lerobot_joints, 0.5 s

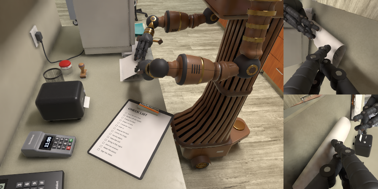R joints -12 -8 102 46 -69 -75, 455 -15 935, 38 75 -54, 25 48 84, 0, tips 0 25 141, 23 10 156, 0 38 158, -23 10 156. L joints -5 14 101 -116 79 107, 463 140 959, 21 -76 -61, -18 58 -79, 0, tips 0 -26 138, 23 -9 155, 0 -34 156, -23 -9 155. Torso joints 931. Camera 540 932 1551, -7 -73 -69, -100 10 0
{"right_j1.pos": -12.1, "right_j2.pos": -8.5, "right_j3.pos": 102.5, "right_j4.pos": 46.1, "right_j5.pos": -69.5, "right_j6.pos": -75.2, "right_grip.pos": 0, "right_thumb_x.pos": 0.0, "right_thumb_y.pos": 24.7, "right_thumb_z.pos": 140.8, "right_index_x.pos": 23.0, "right_index_y.pos": 9.6, "right_index_z.pos": 155.6, "right_middle_x.pos": 0.0, "right_middle_y.pos": 38.1, "right_middle_z.pos": 157.7, "right_ring_x.pos": -23.0, "right_ring_y.pos": 9.6, "right_ring_z.pos": 155.6, "left_j1.pos": -4.9, "left_j2.pos": 14.5, "left_j3.pos": 101.2, "left_j4.pos": -115.7, "left_j5.pos": 79.3, "left_j6.pos": 107.4, "left_grip.pos": 0, "left_thumb_x.pos": 0.0, "left_thumb_y.pos": -25.8, "left_thumb_z.pos": 138.0, "left_index_x.pos": 23.0, "left_index_y.pos": -8.9, "left_index_z.pos": 155.3, "left_middle_x.pos": 0.0, "left_middle_y.pos": -34.2, "left_middle_z.pos": 156.3, "left_ring_x.pos": -23.0, "left_ring_y.pos": -8.8, "left_ring_z.pos": 155.5, "t1.pos": 931.4}

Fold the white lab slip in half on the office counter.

{"right_j1.pos": -11.6, "right_j2.pos": -8.5, "right_j3.pos": 101.4, "right_j4.pos": 45.6, "right_j5.pos": -70.3, "right_j6.pos": -76.0, "right_grip.pos": 0, "right_thumb_x.pos": 0.0, "right_thumb_y.pos": 34.6, "right_thumb_z.pos": 133.9, "right_index_x.pos": 23.0, "right_index_y.pos": 9.0, "right_index_z.pos": 155.3, "right_middle_x.pos": 0.0, "right_middle_y.pos": 12.3, "right_middle_z.pos": 156.5, "right_ring_x.pos": -23.0, "right_ring_y.pos": 9.0, "right_ring_z.pos": 155.3, "left_j1.pos": -7.3, "left_j2.pos": 4.2, "left_j3.pos": 101.8, "left_j4.pos": -126.4, "left_j5.pos": 77.1, "left_j6.pos": 107.5, "left_grip.pos": 0, "left_thumb_x.pos": 0.0, "left_thumb_y.pos": -30.3, "left_thumb_z.pos": 129.6, "left_index_x.pos": 23.0, "left_index_y.pos": -8.9, "left_index_z.pos": 154.9, "left_middle_x.pos": 0.0, "left_middle_y.pos": -18.1, "left_middle_z.pos": 155.8, "left_ring_x.pos": -23.0, "left_ring_y.pos": -9.2, "left_ring_z.pos": 155.6, "t1.pos": 931.4}
